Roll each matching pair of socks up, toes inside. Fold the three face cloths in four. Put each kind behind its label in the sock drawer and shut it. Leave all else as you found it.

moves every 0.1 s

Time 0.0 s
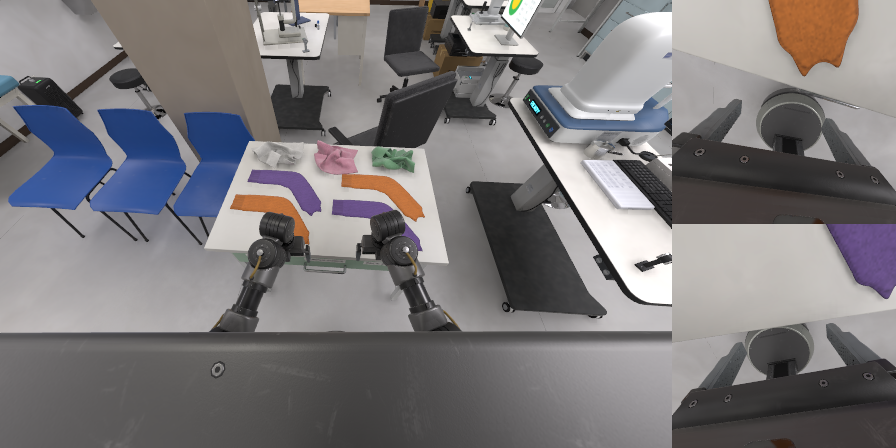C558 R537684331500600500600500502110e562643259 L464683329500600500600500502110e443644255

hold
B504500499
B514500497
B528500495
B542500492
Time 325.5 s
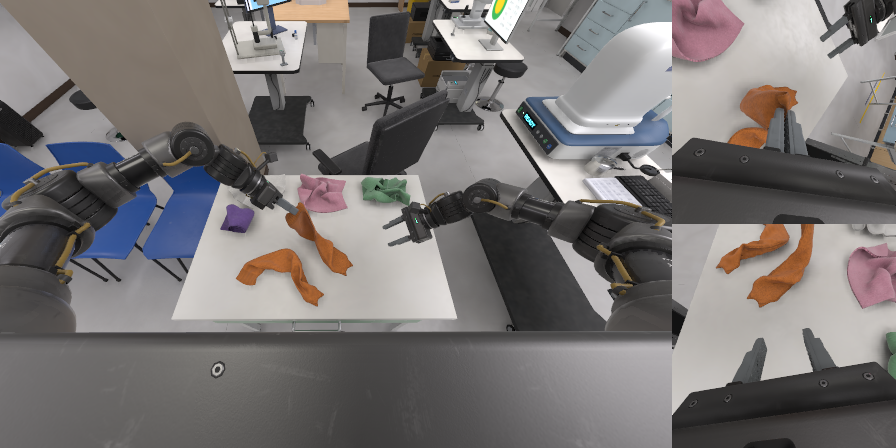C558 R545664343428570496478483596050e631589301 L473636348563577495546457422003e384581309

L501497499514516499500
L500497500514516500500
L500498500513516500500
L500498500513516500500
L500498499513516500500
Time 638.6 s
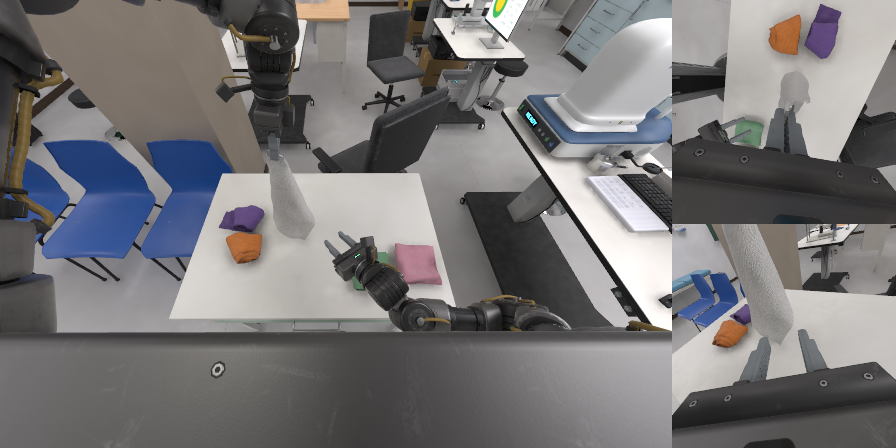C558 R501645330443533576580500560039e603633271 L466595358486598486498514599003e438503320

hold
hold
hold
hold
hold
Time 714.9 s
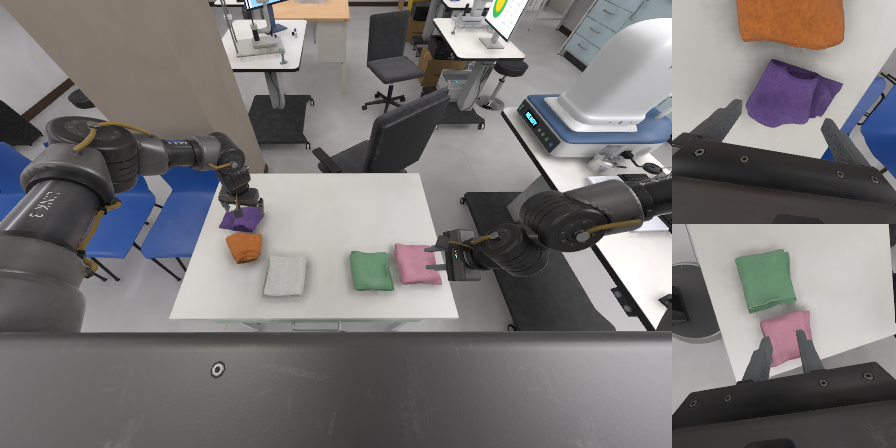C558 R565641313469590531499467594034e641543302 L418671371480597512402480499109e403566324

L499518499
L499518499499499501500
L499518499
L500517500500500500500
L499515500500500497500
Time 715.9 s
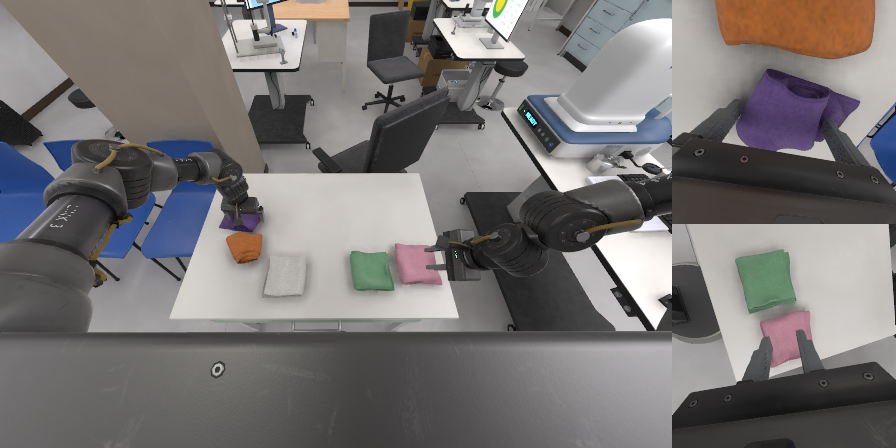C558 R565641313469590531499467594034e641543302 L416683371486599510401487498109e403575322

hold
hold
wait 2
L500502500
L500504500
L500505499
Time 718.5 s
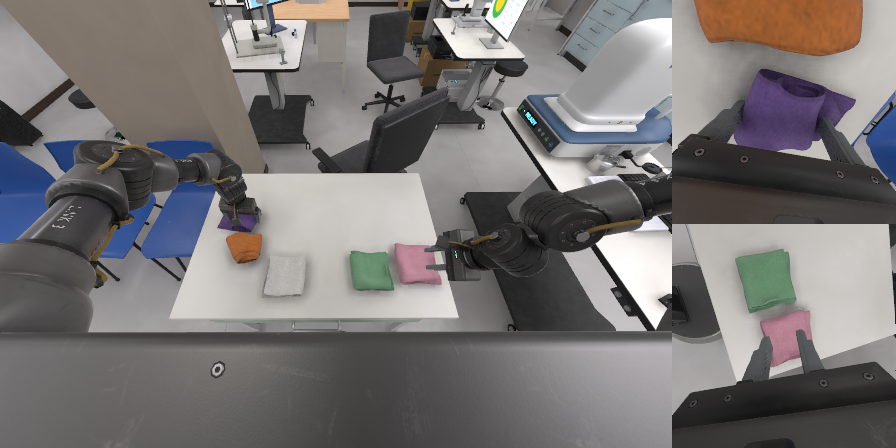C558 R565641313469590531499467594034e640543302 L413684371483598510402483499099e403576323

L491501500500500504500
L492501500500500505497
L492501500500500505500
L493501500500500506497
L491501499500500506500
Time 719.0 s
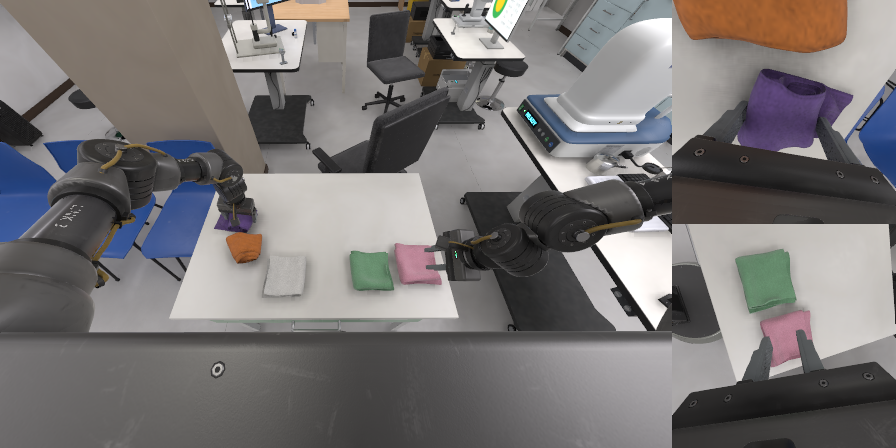C558 R565641313469590531499467594034e640543302 L410683371477597510403477499092e404575323

L492501500500500506497
L490501499500500506500
L491501500500500507497
L492500500500499509500
L493500500500499509497
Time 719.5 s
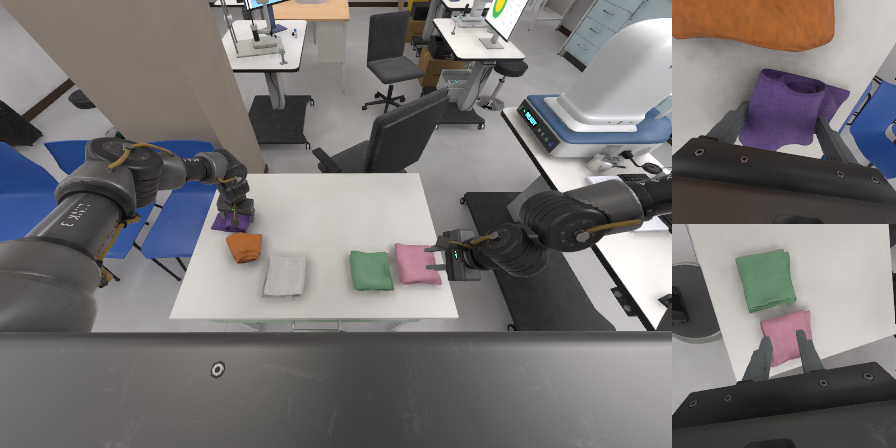C558 R565641313469590531499467594034e640543302 L408682371469595510405469499088e407575325

hold
L497502501501500503497
L497502501
L499501501500500501497
hold
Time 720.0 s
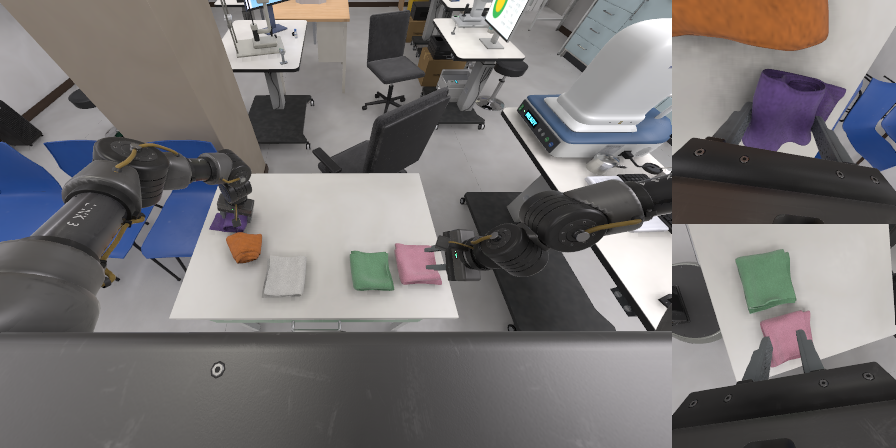C558 R565641313469590531499467594034e641543302 L407682371465593510406465498079e409576325

L500500500500500501497
hold
L500500500501500501497
hold
L501500500500500500497
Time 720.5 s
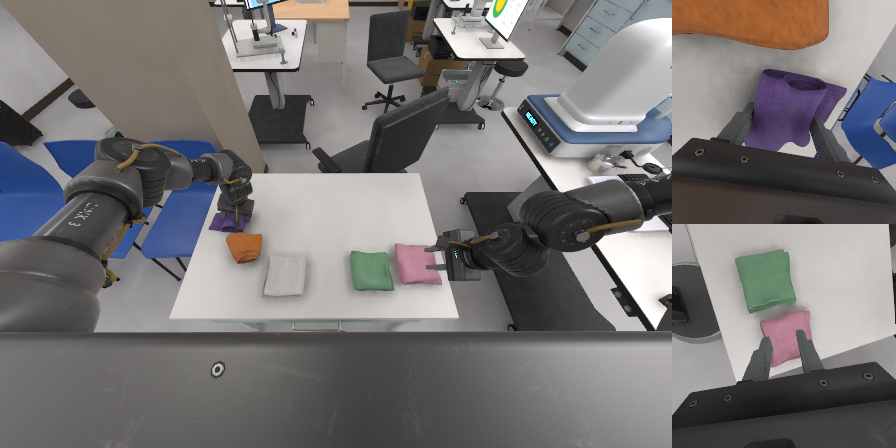C558 R565641313469590531499467594034e641543302 L406682371464593510407464498073e410576325

hold
L500500500500500500497
hold
L500500500500500500497
L500500500
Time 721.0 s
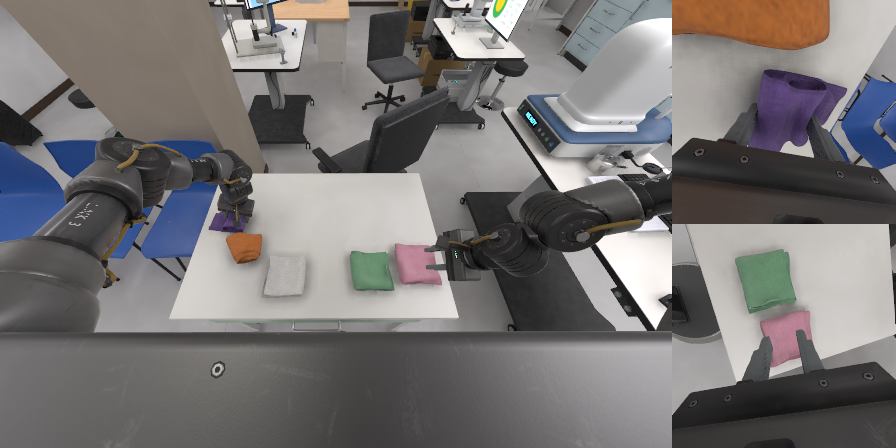C558 R565641313469590531499467594034e641543302 L406682371464593510407464498065e410576325

L500500500500500500497
hold
L500500500500500500497
hold
L500500500500500500497
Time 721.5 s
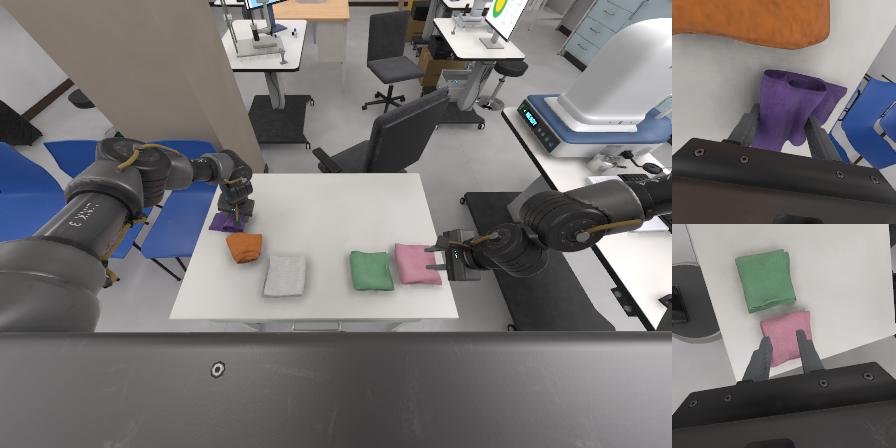C558 R565641313469590531499467594034e641543302 L407682371464593510407464498059e410576325

hold
L500500500500500500497
hold
L500500499500500500497
hold
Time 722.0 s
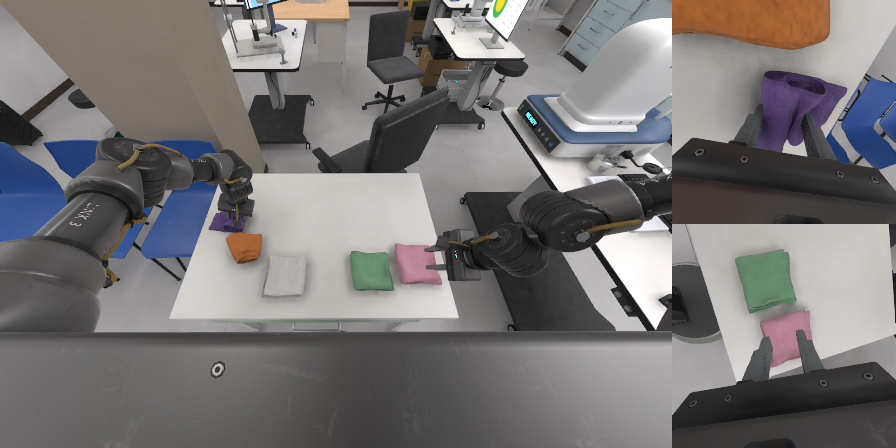C558 R565641313469590531499467594034e641543302 L407682371464593510407464498050e410576325

L500500500500500500497
hold
L500500500500501500497
hold
L499500500500500500497
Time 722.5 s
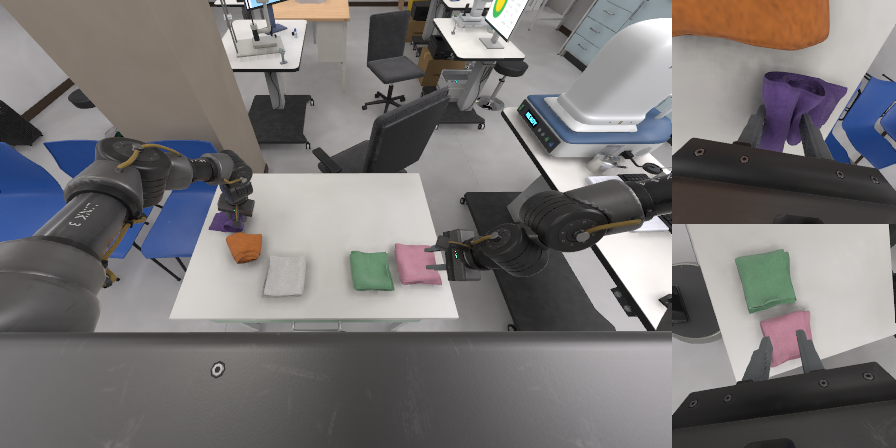C558 R565641313469590531499467594034e641543302 L407682371464593510407464499044e410576325

hold
L500500500500500500497
hold
L500500500500500500497
hold
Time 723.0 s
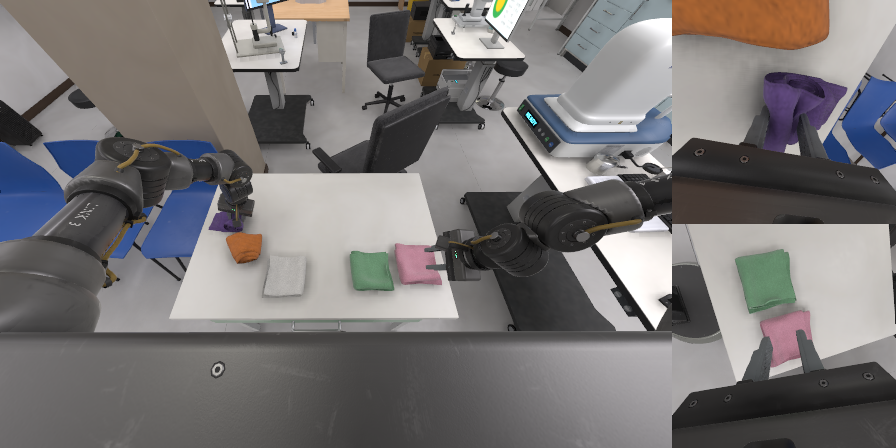C558 R565641313469590531499467594034e641543302 L407682371464593510407464499036e410576325

L500500499500500500497
hold
L500500500500500500497
hold
L500500500500500500497
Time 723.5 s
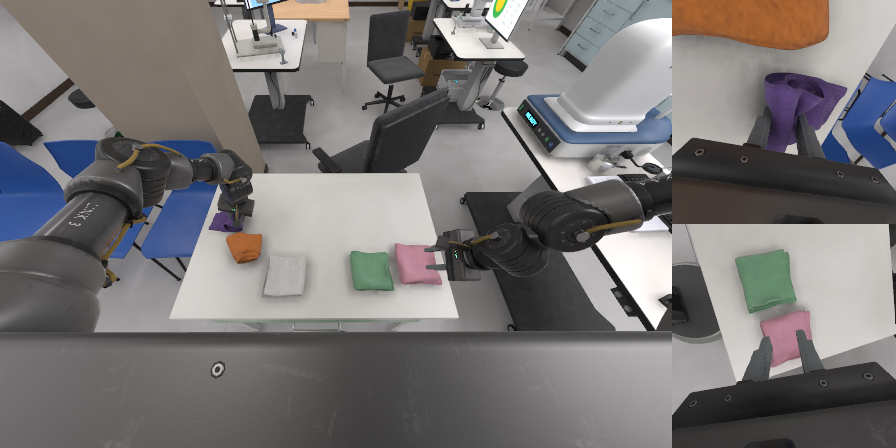C558 R565641313469590531499467594034e641543302 L407682371464593510407464499031e410576325

hold
L499500500500500500497
hold
L500500500500500500497
hold
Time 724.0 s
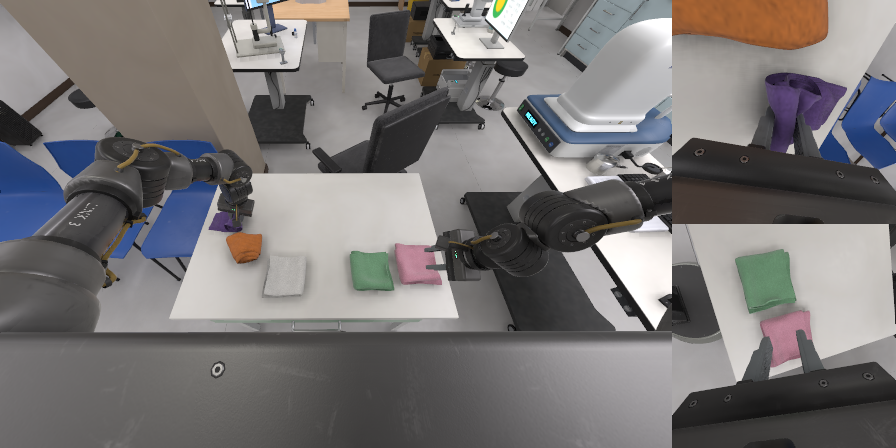C558 R565641313469590531499467594034e641543302 L406682371464593510407463499025e410576325

L500500500500500500497
hold
L500501500500500500496
L500500500500500498500
L499498500500500495490
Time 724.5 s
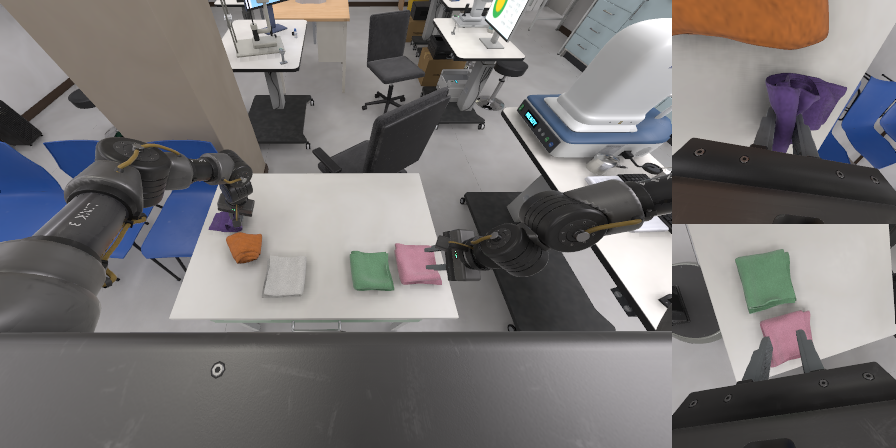C558 R565641313469590531499467594034e641543302 L407682371464593510407464499021e409576325

L497495500500500490490
L497494500500499486491
L496493500500499484491
L496494499500500484492
L495495500500500483500
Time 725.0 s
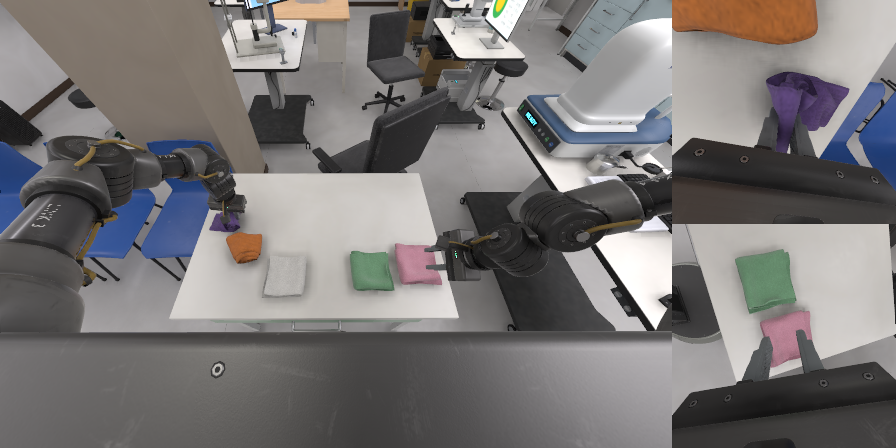C558 R565641313469590531499467594034e641543302 L405679371482598510402482498016e396572320

L495496500500500483500
L495496500500500483500
L495497499500500484500
L494497500500500484500
L494497500500500483500
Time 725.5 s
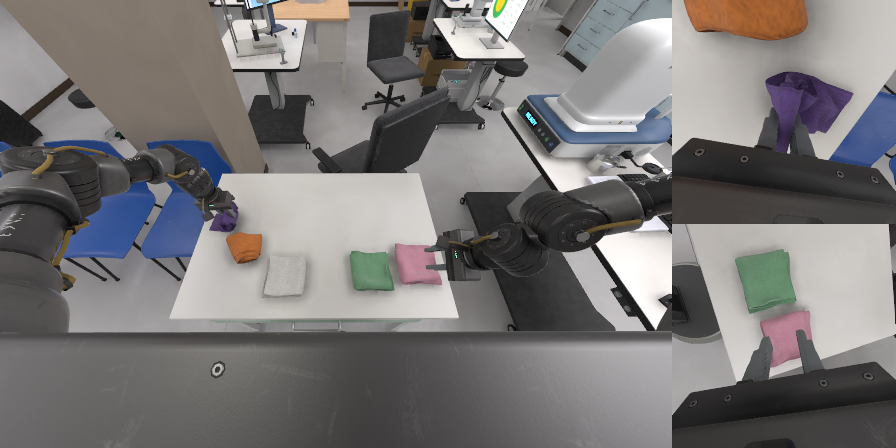C558 R565641313469590531499467594034e641543302 L402677370512599510401512498016e386572314

L494497500501500483500
L494499500501500483500
L493500499500500484500
L494500500500500484500
L494501500500500484500
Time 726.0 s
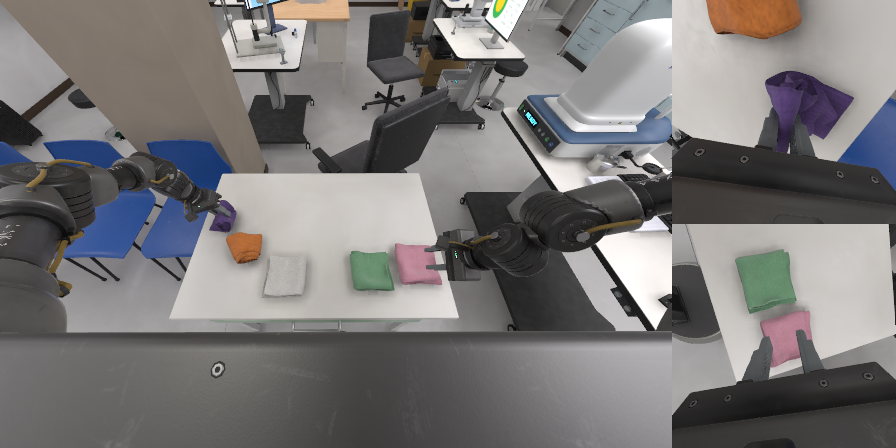C558 R565641313469590531499467594034e641543302 L399677370539592511408539498015e382576310

L493502500500500483500
L494503500500500485500
L495503500501500488500
L498501500501500493500
hold
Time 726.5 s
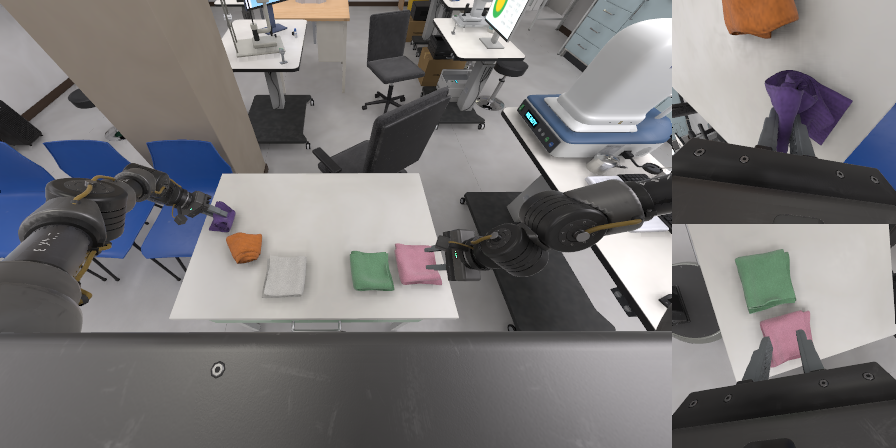C558 R565641313469590531499467594034e641543302 L397678370557581512418558498015e389586310

hold
L499500499
L496502500
L494504500
L495504500
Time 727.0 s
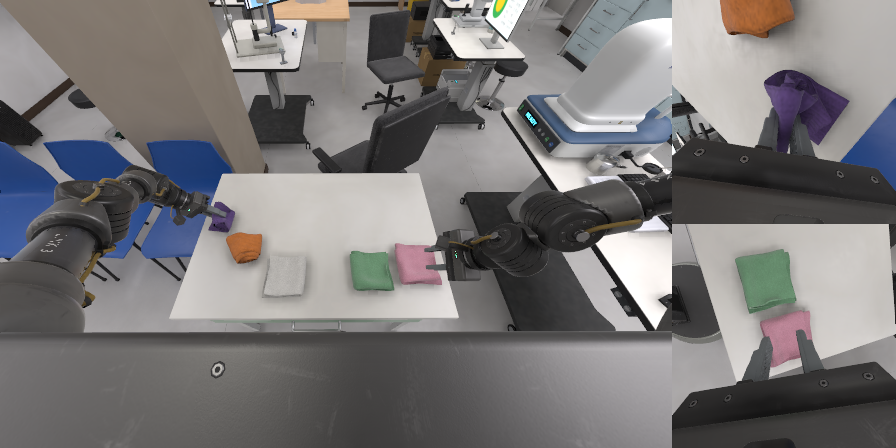C558 R565641313469590531499467594034e641543302 L395678370558580512419559499015e391588311

L498501500500500500518
L501498500
L503495499500500500519
L502492499
L500490499
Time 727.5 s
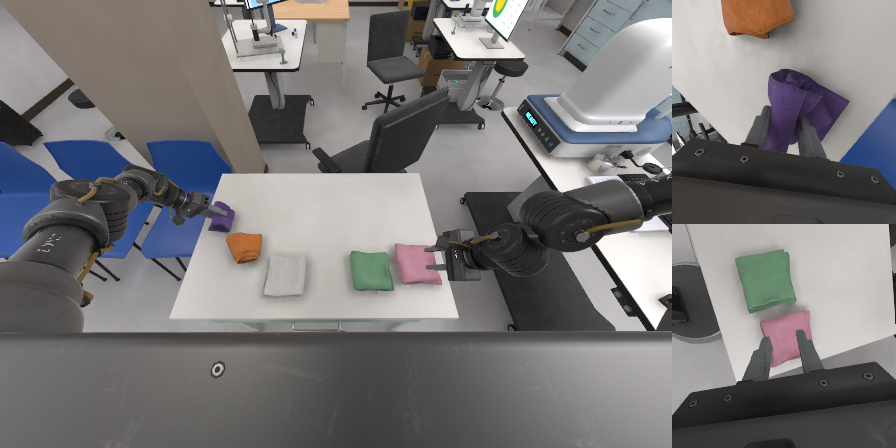C558 R565641313469590531499467594034e641543302 L395677370558580512419559499034e389586310

L498489499
L497489498500500499503
L495487499
L493486499
L491485498
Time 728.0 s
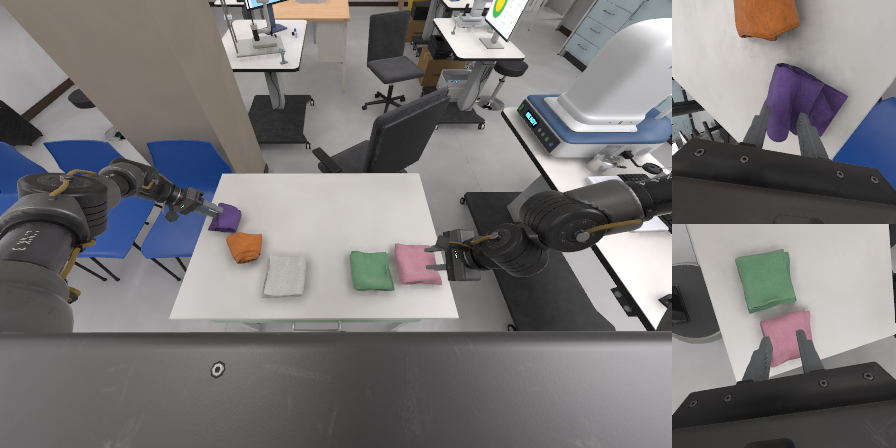C558 R565641313469590531499467594034e641543302 L393671370559580512419559499037e384581309

L490484498500500500503
L490486498
L491489498
hold
hold
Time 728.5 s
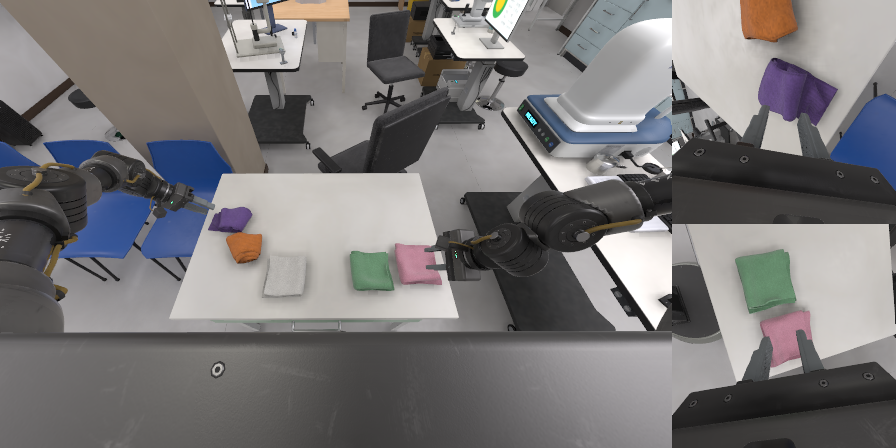C558 R565641313469590531499467594034e641543302 L389665369559580512419559499040e380576308

L500500500
hold
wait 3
R500501500 L500499500
R500503500e500503500 Le499500501
R500506500e500506500 Le497500500
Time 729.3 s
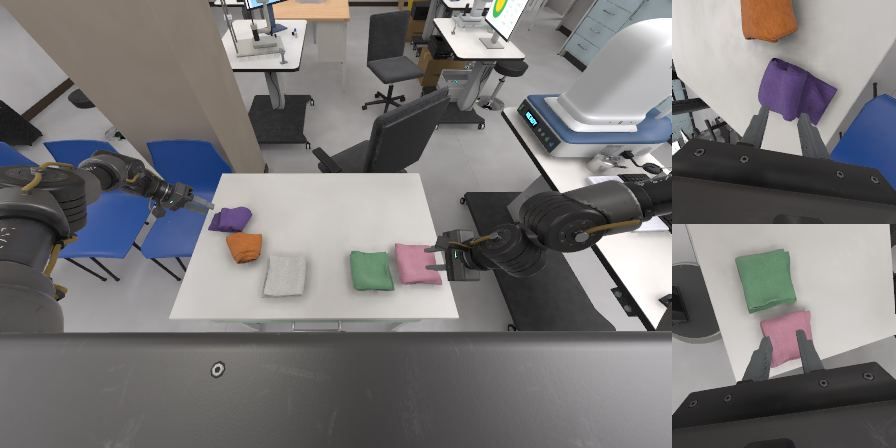C558 R565641313469590531499467594034e641543302 L389665369559580512419559499040e380575308

R500510500e500510500 Le494501499
R500513500e500513500 L500499500e492501498
R500516500e500517500 Le491502497
R500518500e500518499 Le491502497
R500521500e501521499 Le491504497
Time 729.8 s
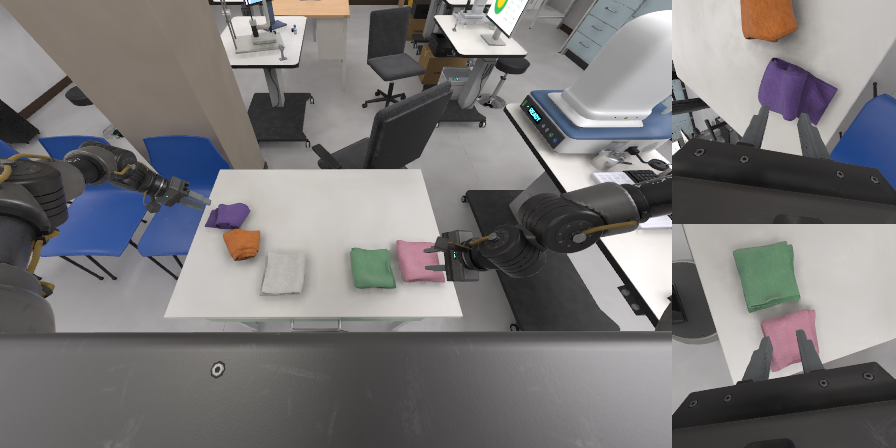C558 R565642313469590531499467594034e641544302 L389658369559580512419559499040e376570307

R501522500e501522499 Le491505496
R500522500e501523499 Le492505497
R500519500e500520500 Le493504497
R500516499e500517500 Le494505497
R500518499e500517500 Le494506497
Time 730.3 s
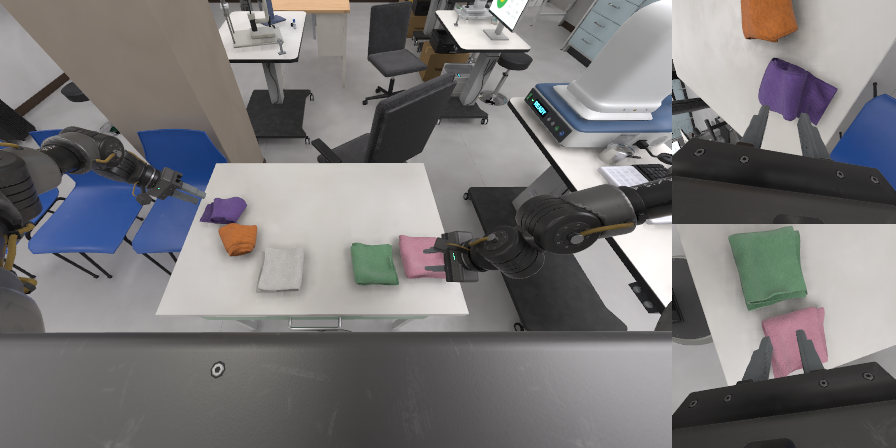C558 R565643313469590531499467594034e641545302 L389649369559580512419559499040e372563304

R500518500e500518500 Le494507497
R500518500e500518500 L500500500e495506497
R500515500e500515500 Le496507498
R500513500e499513500 Le496506498
R500510500e499510500 Le497506498
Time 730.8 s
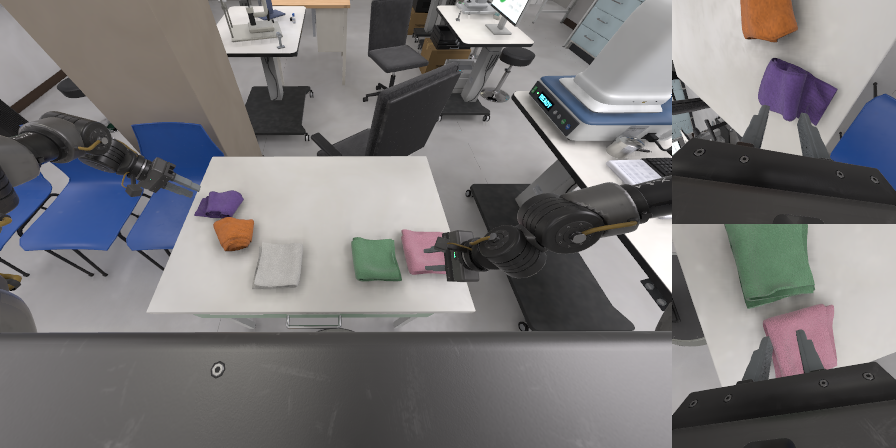C558 R565642313469590531499467594034e641544302 L389640369559580512419559499040e370557303

R500506500e499506500 L500500500e498503499
Le499502500
hold
hold
hold
hold
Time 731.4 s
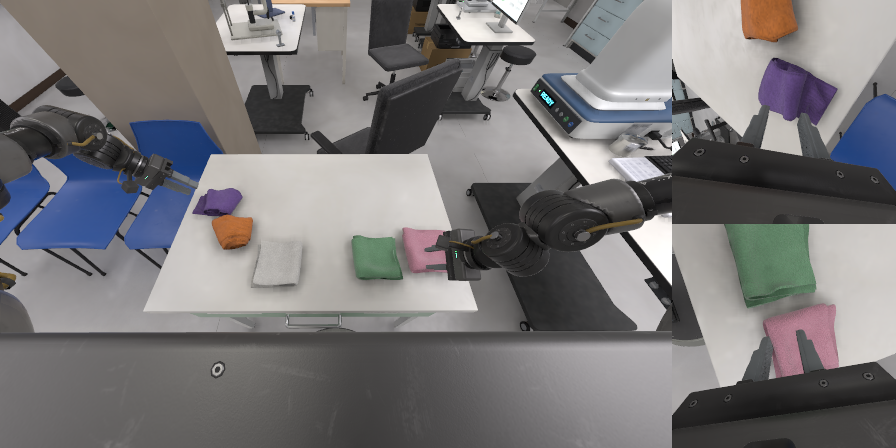C558 R565641313469590531499467594034e641543302 L389638369559580512419559499040e369556302

L504500500499500504504
L508500500499500507512
L514499501500500512500
L516500500500500515519
L518499501500501517500
